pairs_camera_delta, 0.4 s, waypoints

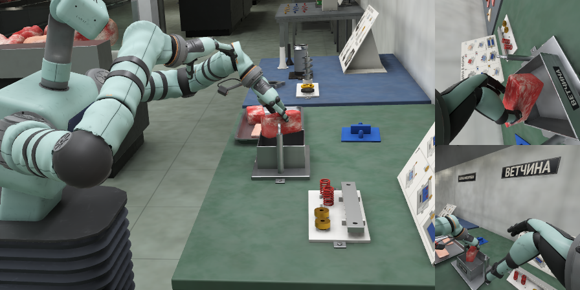R -15 -172 1245, 25 40 88, 89 -45 -5, 81, tips 13 -10 103, 18 89 104, 3 90 105. L 169 -78 1558, 51 66 56, -49 -31 81, 23, tips 13 -15 104, 13 -64 105, 5 -37 53. Base. Camera 558, -6 -95 -31

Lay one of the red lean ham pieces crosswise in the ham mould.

R: position x=+0 y=+0 z=+1 | L: position x=-2 y=+0 z=-7 rotation rx=-3.9 ry=+13.2 rz=+3.2 grip=-15 thumb thumb_x=+0 thumb_y=-11 thumb_z=-2 index index_x=+1 index_y=+10 index_z=-2 middle middle_x=+0 middle_y=+0 middle_z=+0 | base forward=+0 left=+0 turn_left=+0.0
